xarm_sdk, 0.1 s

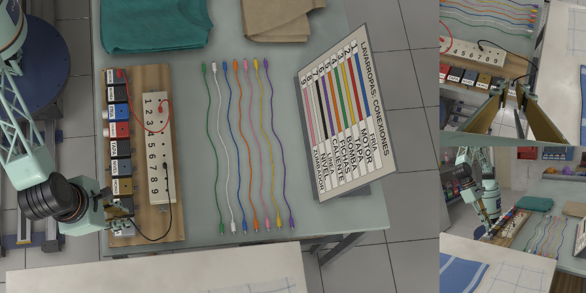R 487 -857 148, 35 5 -93, 10 -100 -2, 20. Base. Camera 645 -1233 1686, 7 33 -94, 99 -11 4
arm.set_servo_cartesian([486.6, -856.6, 148.5, -179.0, -20.8, 5.3])
arm.set_gripper_position(95)
base.move(0.0, 0.0, 0.0)

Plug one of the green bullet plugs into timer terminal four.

arm.set_servo_cartesian([502.0, -825.1, 176.8, -173.0, -21.6, -3.1])
base.move(0.0, -0.1, 0.0)
